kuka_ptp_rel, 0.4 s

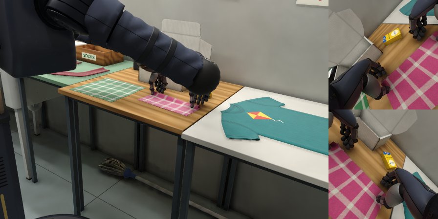R joints 55 36 -71 86 44 -52 31, 619 -138 21, 0 0 -100, 92 38 0, 35, tips 15 21 125, 21 72 126, 4 70 126, -13 71 122, -29 75 110. L joints 64 25 -87 91 30 -70 75, 584 52 22, 0 0 -100, -100 2 0, 35, tips 15 -21 124, 22 -71 126, 3 -71 125, -14 -72 123, -29 -75 110. Torso joints 701. Base. Camera -253 -834 445, 65 65 -39, 72 -69 6

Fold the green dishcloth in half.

R: PTP_REL {A1 3.62, A2 -0.38, A3 -0.43, A4 2.53, A5 1.52, A6 -3.99, A7 1.77}
R: GRIP(45.7)
R: SET_index({index_x -0.1, index_y -1.0, index_z 0.2})
R: SET_middle({middle_x 0.1, middle_y 2.9, middle_z -0.3})
R: SET_ring({ring_x 0.3, ring_y 3.1, ring_z -0.4})
R: SET_little({little_x 1.1, little_y 2.9, little_z -0.5})
L: PTP_REL {A1 2.38, A2 2.34, A3 1.95, A4 3.61, A5 3.04, A6 -2.67, A7 -1.79}
L: GRIP(45.8)
L: SET_thumb({thumb_x 0.6, thumb_y -1.0, thumb_z -0.5})
L: SET_ring({ring_x 0.9, ring_y -4.4, ring_z -0.6})
L: SET_little({little_x 1.1, little_y -2.2, little_z -0.3})
